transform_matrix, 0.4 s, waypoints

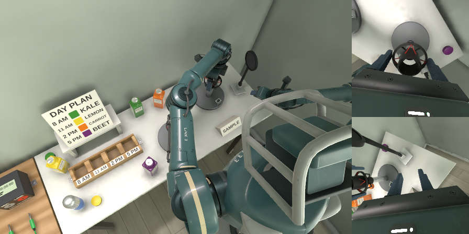R 423 -238 138, 58 -2 -82, -49 -81 -33, 41. L 548 -65 143, -2 -1 -100, 75 -67 -1, 92. Base. Camera 3 292 1040, 41 -14 -90, -28 -96 2
right matrix: 0.656 -0.486 0.577 0.423 -0.585 -0.811 -0.018 -0.238 0.476 -0.326 -0.817 0.138; gripper: 0.041
left matrix: 0.666 0.745 -0.017 0.548 0.745 -0.667 -0.006 -0.065 -0.016 -0.008 -1.000 0.143; gripper: 0.092
base: 0.000 0.000 0.000

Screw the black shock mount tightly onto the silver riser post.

left matrix: -0.118 0.993 -0.017 0.548 0.993 0.117 -0.006 -0.065 -0.004 -0.017 -1.000 0.143; gripper: 0.086
